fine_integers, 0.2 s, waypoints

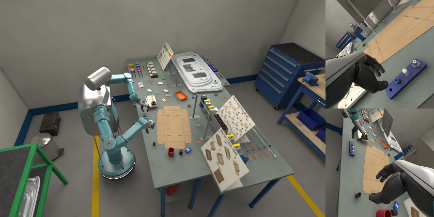R 411 -335 249, -1 -1 -100, 70 71 -1, 45, tips 15 17 125, 24 76 125, 6 77 125. L 439 75 90, 0 0 -100, -100 9 0, 23, tips 15 -28 124, 24 -66 125, 6 -66 125. Base. Camera 263 -1344 1466, 18 70 -69, 97 -25 0
41148,-33464,24871,-11843,-29037,124,4510,1526,1661,12463,2431,7629,12536,612,7712,12536,43927,7517,8959,21162,-23193,77,2302,1515,-2782,12398,2368,-6598,12549,638,-6571,12490,0,0,0

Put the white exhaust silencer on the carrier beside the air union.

41130,-33462,24880,-11842,-29039,101,4535,1554,1701,12462,2429,7636,12533,610,7719,12532,43013,3209,8659,21862,-22537,77,2304,1531,-2775,12395,2441,-6558,12533,636,-6578,12487,2,21,0
